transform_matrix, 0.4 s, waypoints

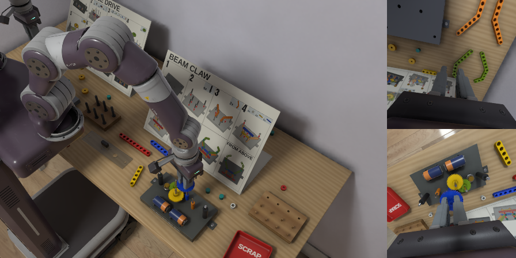R 195 -532 118, 0 1 -100, 21 98 1, 13. L 290 299 157, 0 0 -100, -1 100 0, 23. Base. Camera -215 -895 1029, 49 40 -78, 64 -77 0
right matrix: -0.978 0.209 -0.005 0.195 0.209 0.978 0.006 -0.532 0.006 0.005 -1.000 0.118; gripper: 0.013
left matrix: -1.000 -0.006 -0.002 0.290 -0.006 1.000 -0.004 0.299 0.002 -0.004 -1.000 0.157; gripper: 0.023
base: 0.000 0.000 0.000

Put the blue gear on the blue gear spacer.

right matrix: -0.976 0.218 -0.001 0.194 0.218 0.976 -0.005 -0.537 0.000 -0.005 -1.000 0.105; gripper: 0.000
left matrix: -1.000 -0.006 -0.002 0.290 -0.006 1.000 -0.003 0.299 0.002 -0.003 -1.000 0.156
